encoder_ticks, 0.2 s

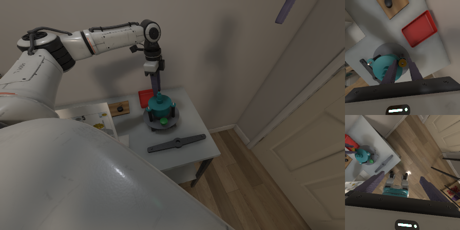R joints 147 -3 -124 45 153 -110 42, 439 -31 1335, 0 0 -100, 0 -100 0, 128. L joints 99 61 -95 86 94 -93 141, 495 394 1000, 0 0 -100, 90 44 0, 37. Torso joints 396. Base. Head 35 48. Camera 135 45 1363, 55 38 -74, 57 -82 0
3719,2013,639,2562,3787,793,2525,128,3170,2744,965,3032,3117,994,3653,37,396,0,0,2048,2446,2594

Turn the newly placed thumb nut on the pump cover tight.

3719,2012,639,2561,3787,793,2525,128,3168,2744,969,3031,3116,991,3794,14,396,0,0,2048,2445,2594
